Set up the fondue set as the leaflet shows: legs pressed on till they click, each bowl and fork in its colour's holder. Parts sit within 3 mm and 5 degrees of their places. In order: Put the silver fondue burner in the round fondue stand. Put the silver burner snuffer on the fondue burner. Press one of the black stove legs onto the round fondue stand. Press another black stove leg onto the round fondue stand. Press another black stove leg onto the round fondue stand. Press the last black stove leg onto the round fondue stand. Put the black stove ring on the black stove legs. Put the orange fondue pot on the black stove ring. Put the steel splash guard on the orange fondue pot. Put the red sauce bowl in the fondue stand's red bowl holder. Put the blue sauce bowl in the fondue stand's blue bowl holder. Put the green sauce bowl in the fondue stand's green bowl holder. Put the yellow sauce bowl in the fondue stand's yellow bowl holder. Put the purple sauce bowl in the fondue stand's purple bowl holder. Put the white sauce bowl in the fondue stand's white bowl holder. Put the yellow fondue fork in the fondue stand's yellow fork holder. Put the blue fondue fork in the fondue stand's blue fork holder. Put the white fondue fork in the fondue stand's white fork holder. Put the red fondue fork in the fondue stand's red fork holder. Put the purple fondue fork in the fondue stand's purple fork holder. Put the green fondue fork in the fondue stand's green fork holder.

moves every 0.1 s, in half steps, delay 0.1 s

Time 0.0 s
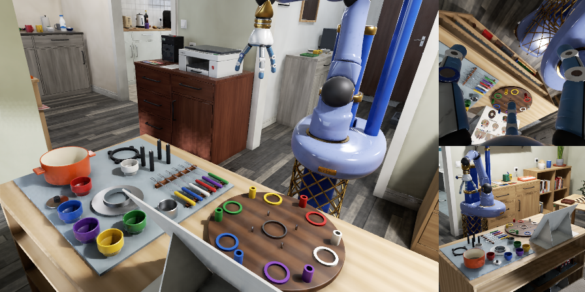C526 R539549518500600499589500454142t500418647i571541647m429541647e620481525

hold
B501498499
B502491497
B504482495
B506472492
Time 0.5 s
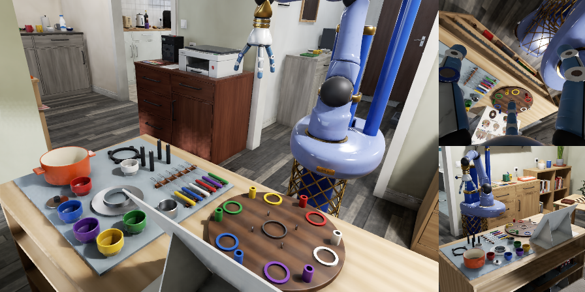C526 R537549519500600499588500453142t500418647i571541647m429541647e618481525

B508464489
B509456486
B511449484
B512443483
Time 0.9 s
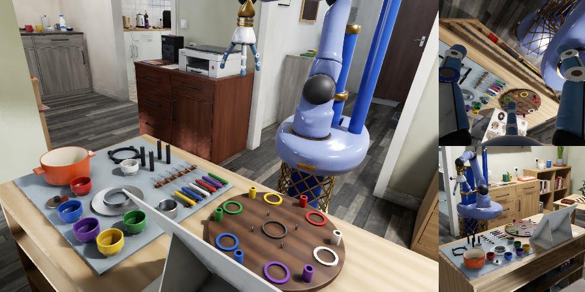C526 R519549528500600499586500450142t500418647i571541647m429541647e600481531

B513440482
B513437481
B513435480
B513435480
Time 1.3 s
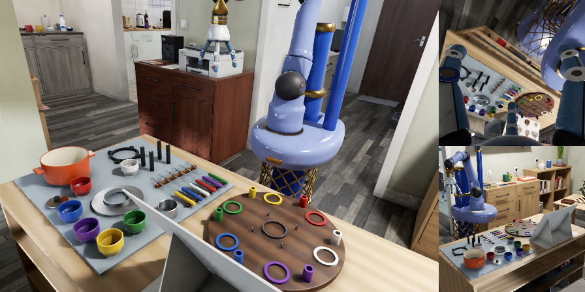C526 R498549539500600499584500446142t500418647i571541647m429541647e582481537

B513437481
B513441482
B512445484
B511450485
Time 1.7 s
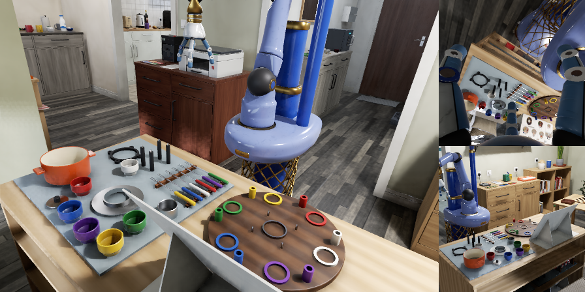C526 R474549553500600499581500441142t500418647i571541647m429541647e558481546

B509457487
B507466489
B505474492
B504483495
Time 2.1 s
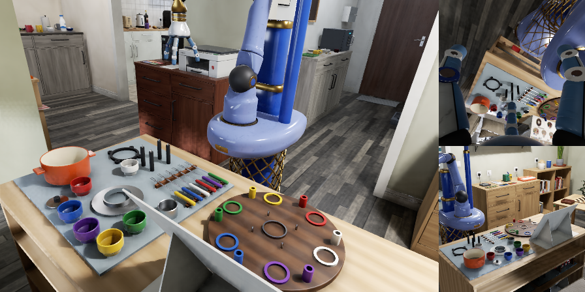C526 R459549562500600499579499438142t500418647i571541647m429541647e541481554

hold
hold
hold
hold
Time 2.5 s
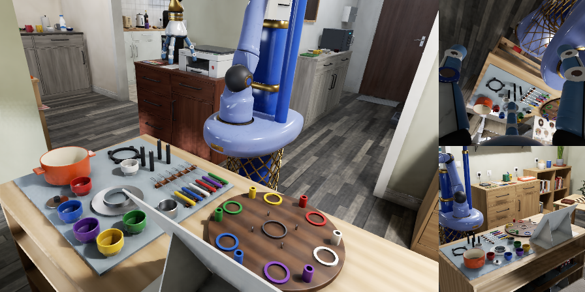C526 R457549564500600499578500438142t500418647i571541647m429541647e537481555

hold
hold
hold
hold
R503490483
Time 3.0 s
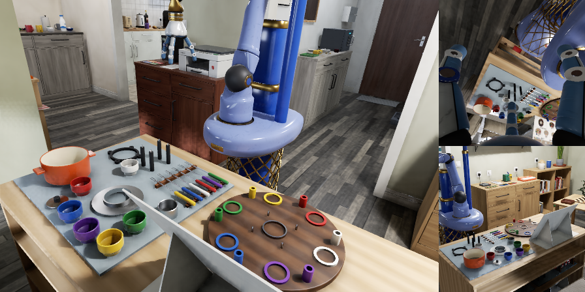C526 R457549564500600499578500438142t500418647i571541647m429541647e537481555

R504482460500502500500t500503500i498499500m502499500
R506486429t500508500i493496500m507496500
R507496403500504500500t500512500i490494500m510494500
R510500388t500511500i490495500m510495500
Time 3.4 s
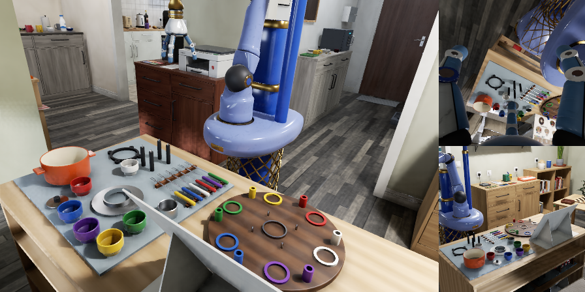C526 R458546554499600500578500437137t500424647i566538647m434538647e539481555

R512500385498504500500t500508500i491495500m509495500
R512500385498504498500t500506500i491495500m509495500
R510502386498504498500t500505500i491494500m509495500
R510502384t500505500i491495500m509495500
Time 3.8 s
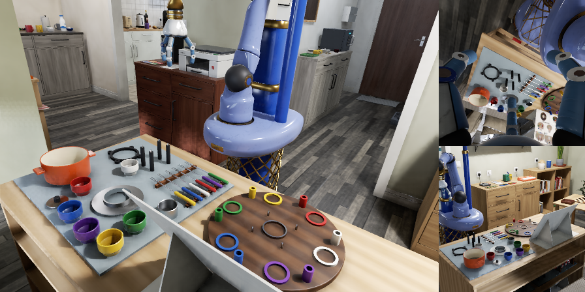C526 R460546533499600500576501435115t500434647i556533647m444533647e538481553

R512500385498504500500t500506500i491495500m509494500
R512500385t500507500i490495500m509494500
R512502384498504498500t500508500i490494500m510494500
R510502384t500508500i496498500m504498500
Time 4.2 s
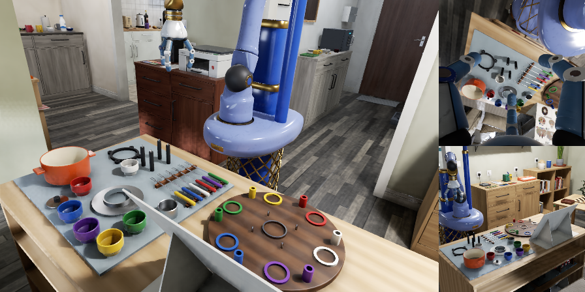C526 R462546507499600501574501433091t500442647i544526647m456525647e531478545

R510500384498504498500t500508500i496497500m504498500
R510500384496504501500t500508500
R510502386496504501500t500497499
R512502384498504500500t500505499i490494498m511494498
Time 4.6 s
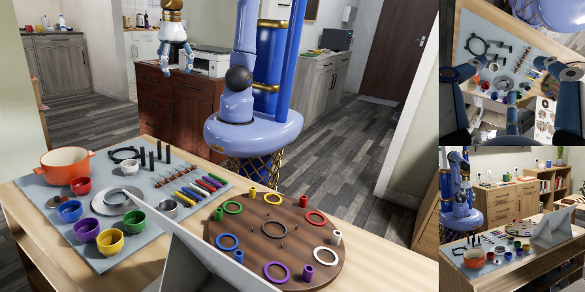C526 R464546486500600501572501431078t500451647i540523647m460523647e526476538

R512500384498504498500t500502500i499500500m501500500
R512500384498504498500t500505500i501501500
R510500386t500503500
R510502384498504500500
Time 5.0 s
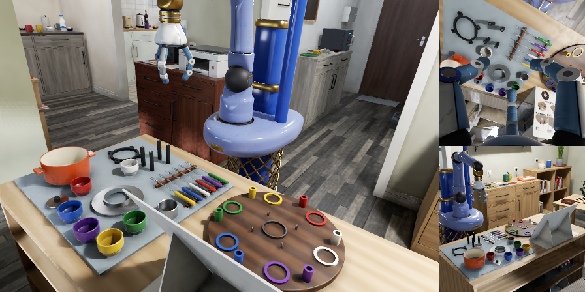C526 R466546462500600501570500429071t500453647i536521647m464521647e518476524

R510502384
R510508386498504500500
R510516388498504500500
R511536392496504501500
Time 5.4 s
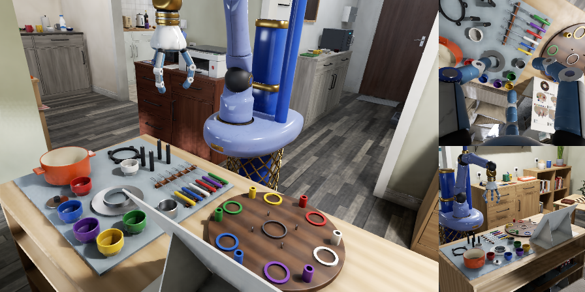C526 R469547436500600501568501427073t500455646i538522647m462522647e509482503

R509554400496504501500
R508574415498504500500
R506588429498504500500
R505598444
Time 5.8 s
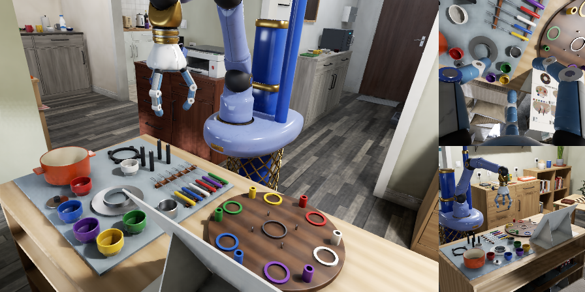C526 R471559417500600501566500425073t500455646i538522647m462522647e504490488

R504604456498504500500
R504610467498504500500
R503612475498504500500
R503614483
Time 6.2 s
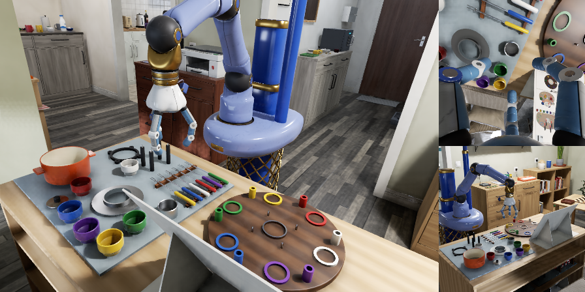C526 R472578408500600501564500423073t500455646i538522647m462522647e502496480

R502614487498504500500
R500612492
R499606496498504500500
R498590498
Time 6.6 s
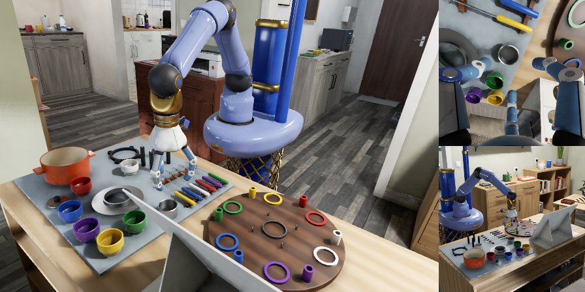C526 R472601405501600500562500422073t500455646i538522647m462522647e500504472

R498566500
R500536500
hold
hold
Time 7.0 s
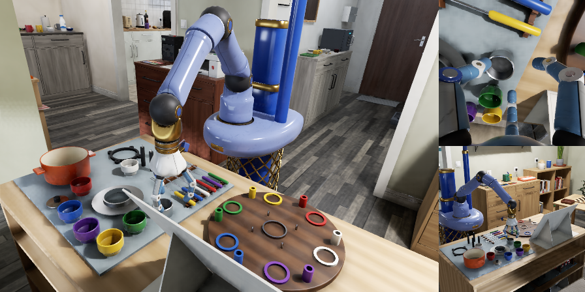C526 R472615405501600500562500421073t500455646i538522647m462522647e498510468

hold
hold
R496486503500486500500
R491474504500472500500
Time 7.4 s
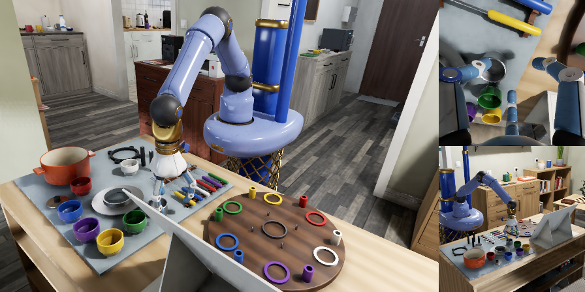C526 R472615405500600500562500422073t500455646i538522647m462522647e498510468

R481472506500466500500
R475480507500464500500
R469490508500464500500
R467498509500464500500
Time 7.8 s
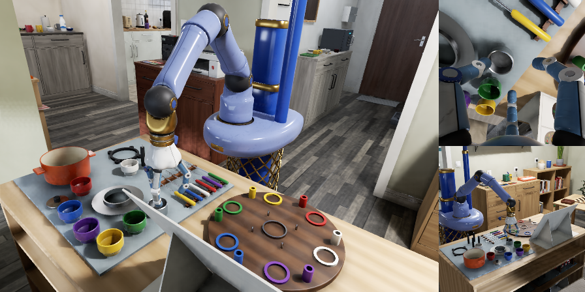C526 R467610406500600500582500442073t500455646i538522647m462522647e494508471

R473510509500472500500
R483516507500480500500
R491514504
hold
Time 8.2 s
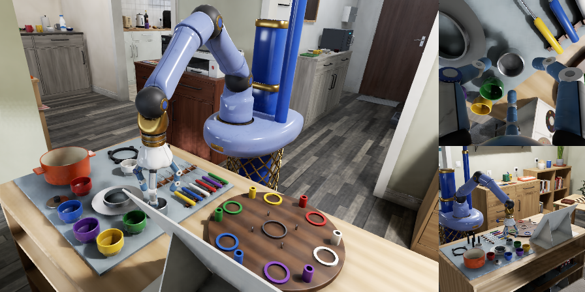C526 R463613408500600500590500455073t500455646i538522647m462522647e490509472

hold
R500498500
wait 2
R500524500500498500500
R502546500
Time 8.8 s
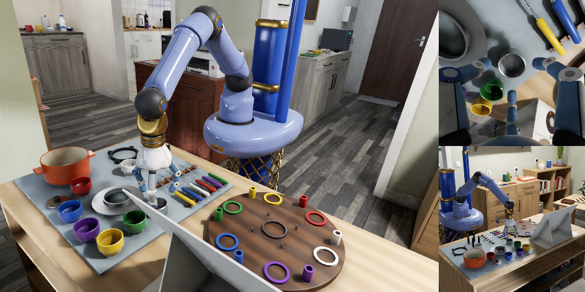C526 R463613408500600500589500455073t500455646i538522647m462522647e490510471

R502548500
R502532500t500503500i498498500m503498500
R500520502t500505500i496497500m504497500
R500512500e505504495
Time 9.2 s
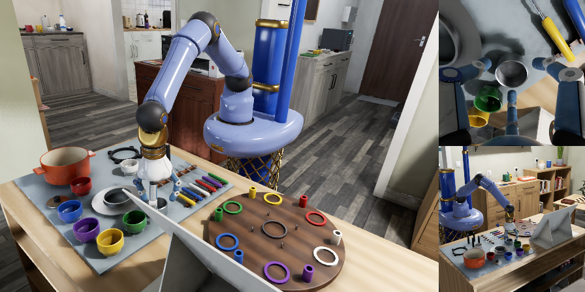C526 R463621407500600500590500456072t500456646i538522647m462522647e489514469

R500506500i495498499m505497499
Rt500508498i489494497m511494497
Rt500501500i499500500m501500500
Rt500501501i499500501m501499501
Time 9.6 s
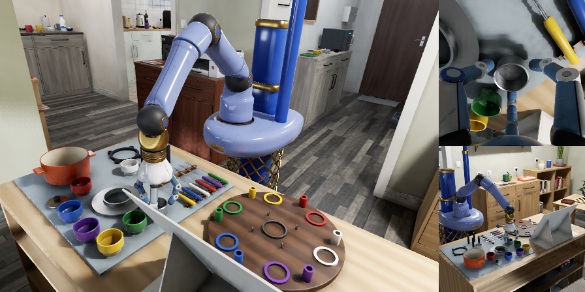C526 R463623407500600500590500456059t500461646i532518646m468518646e490514468

Rt500499501i501500501m500500501
Rt500510498i488493497m513492496
Rt500520494i475486490m525486490
Rt500501500i499500500m501500500
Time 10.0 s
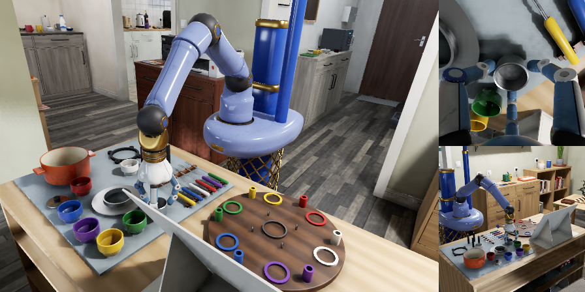C526 R463623407500600500590500456053t500464646i530517646m471517646e490514468

Rt500509498i489494497m511494497
R500498500t500517494i479488491m521488491
R500494500t500520493i476486489m525486488
R500488500t500517494i478487490m522487490
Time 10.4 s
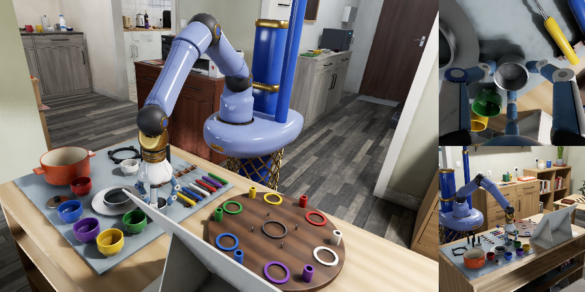C526 R463623407500600500590500456050t500466646i528516646m473516646e490514468

R500480500t500515495i480488491m520489491
R500474500i481489492m519490492
R500468500t500514496i482489493m518490493
R500466500i482490493
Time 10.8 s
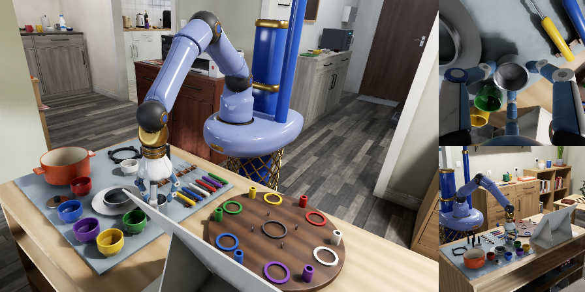C526 R463619407500600500590500456049t500466646i528516646m473516646e490512470

R498476500t500513496m517490493
Ri483490493m517491493
hold
hold
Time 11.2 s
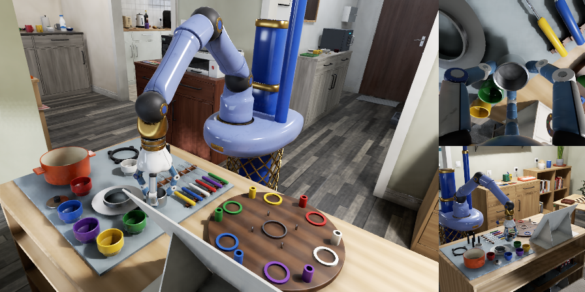C526 R463615407500600500590500456050t500466646i528516646m473516646e491510471

R512478498
R527458495
R555452489
R580462484
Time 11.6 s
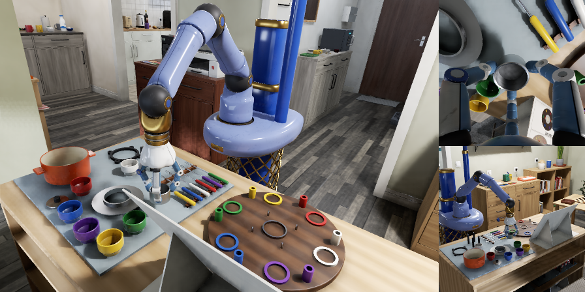C526 R468609406500600500590500456050t500466646i528516646m473516646e494507472

R600474480
R606486479
R608494479
R608498479
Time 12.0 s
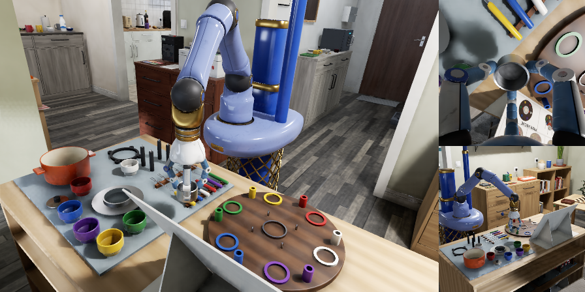C526 R490605402500600500590500456050t500466646i528516646m473516646e504503471

R610498478
R608498479502500500500
R608498479
R608500479
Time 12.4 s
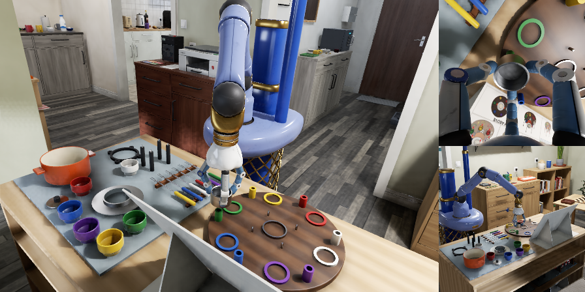C526 R510605398500600501590501456050t500466646i528516646m473516646e512504469

R608502479
R604506481
R600516480e553524479
R590530482
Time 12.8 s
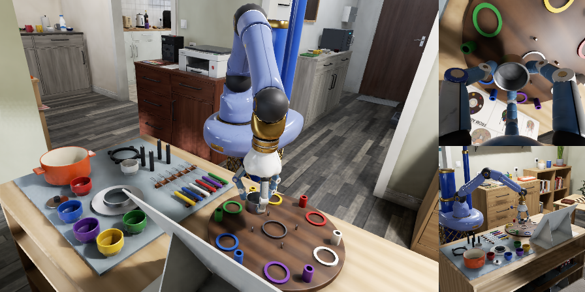C526 R534607393500600501590501456050t500466646i528516646m473516646e525508464

R561542488
R530546496
R508530500500500498500
R502512502
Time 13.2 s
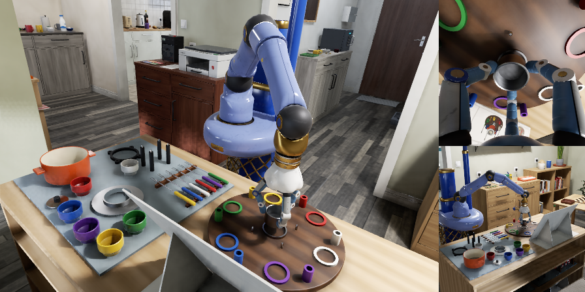C526 R543615391500600501590501456050t500466646i528516646m473516646e530513461

hold
hold
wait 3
R498496498
hold
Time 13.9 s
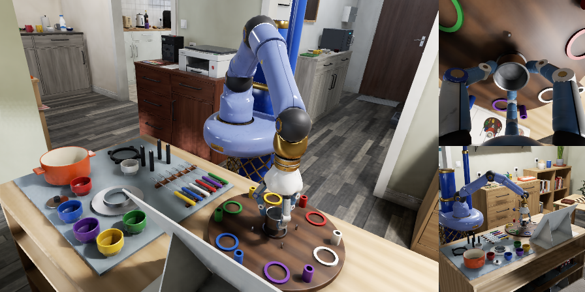C526 R543615391500600501590500456050t500466646i528516646m473516646e529513461

hold
R500500502
hold
R502506500
R501518496500500502500
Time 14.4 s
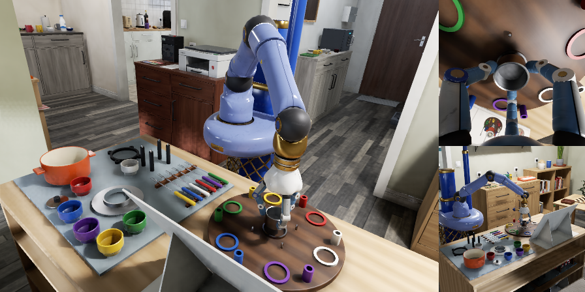C526 R543615392500600501590500456050t500466646i528516646m473516646e529513461

R501524496
R502520498
R502514500
R500512500
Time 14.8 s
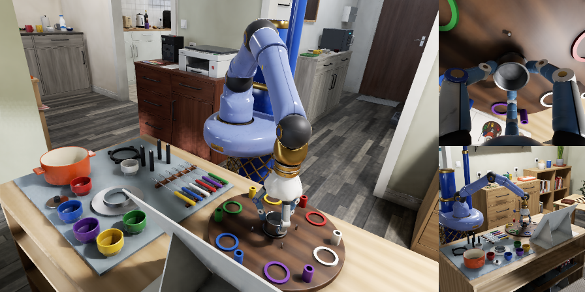C526 R543619391499600501590501456050t500466646i528516646m473516646e530516459

R500510500
hold
hold
hold
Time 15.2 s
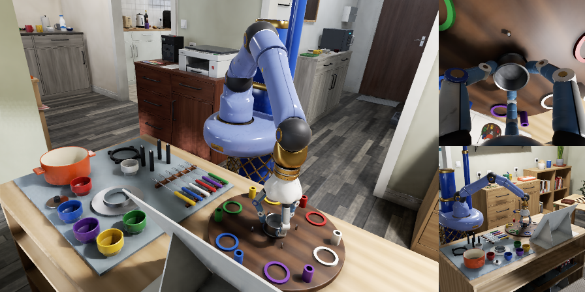C526 R543620391500600501590501456049t500466646i528516645m473516646e530517458

R500502502t500507498i491495497m509495497
R500500502t500499500i499500500m501500500
Ri501500500m499500500
Rt500499500i501501500m499501500
Rt500498500i502501500m499501500
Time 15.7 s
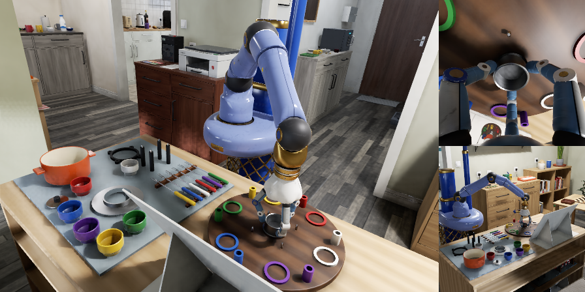C526 R543620391500600501590501456053t500464646i529517646m471517647e530517458

Rt500497500i502501500m499501500
Rt500494500i505503500m494504499
Ri505503501m493504500
Rt500497500m495503500
R500494500
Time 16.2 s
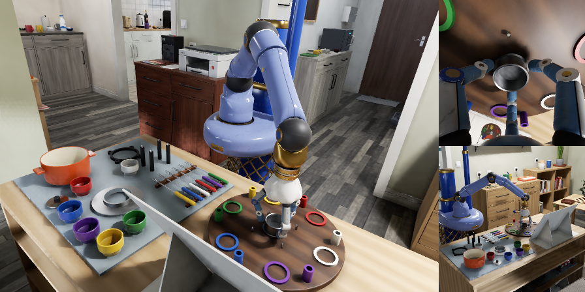C526 R543621391499600501590501456063t500459646i533519646m466519646e530517458

R498474500i501501500
R490452500498502500500t500502500i498498500m502499500
R458450506496506501500t500508500i493496500m507496500
R423464511496510501500t500511500i490494500m510494500
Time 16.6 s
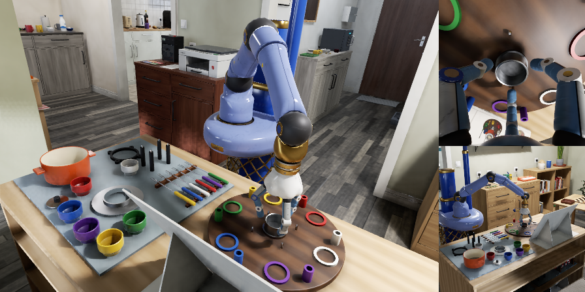C526 R542616391499600501590501456066t500459646i535521647m464521646e530514460

R399482514496512501500t500511500i490494500m510494500
R391494515494514501500t500511500i491495500m510494500
R389498516494514501500t500505499i492496498m507496498
R389498516494514501500t500500501i499499500m501500500
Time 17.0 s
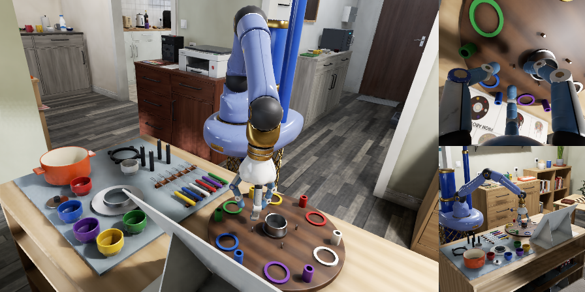C526 R521611394499600496585499447039t500473646i524514647m476514646e518506466

R389500518495512503500t500500501i499500500m501500500
R389500516495512503500t500508497i490494496m510494496
R389500516495514503500t500502500i499500501m500500501
R389500516494514501500t500504499i496498499m504498499e460498512
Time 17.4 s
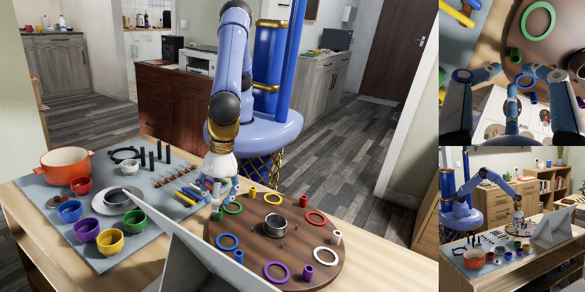C526 R498611397497600492580498440027t500477645i518510645m482511645e508504469

R391500517494514501500t500508498i492495497m508495497
R391500515494514501500t500499501i503502501m498501501
R389500516495514503500
R389500516495514503500
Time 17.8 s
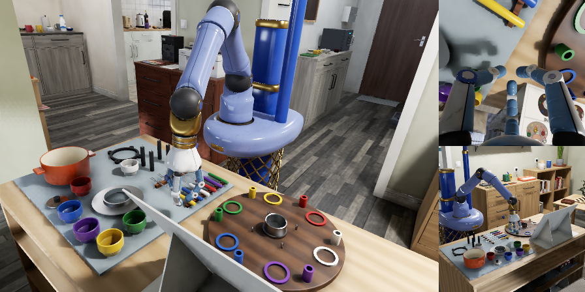C526 R475611400495599489573496432021t500480645i515509645m484509644e499505472

R389500516494512501500i504502501
R391500515494512501500
R389500516493514504500
R389500516493514504500
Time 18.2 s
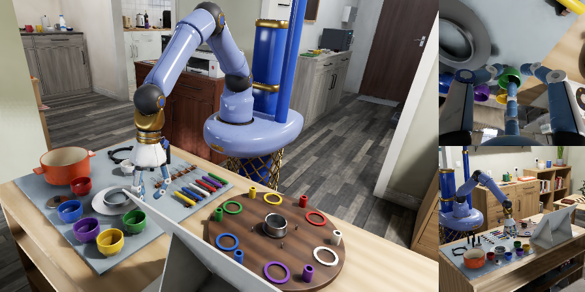C526 R452611403493599485567494426032t500476647i521512646m479512646e488508474

R389500516494514501500
R391500515494514501500
R391500515493514504500
R389500518493514504500
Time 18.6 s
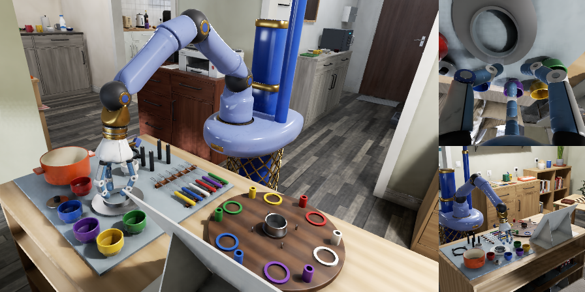C526 R432611406491598483560491421033t500476647i521512646m479512646e480513475

R387500516493514504500
R389500516492514502500
R393502515494512501500
R399504516495512503500
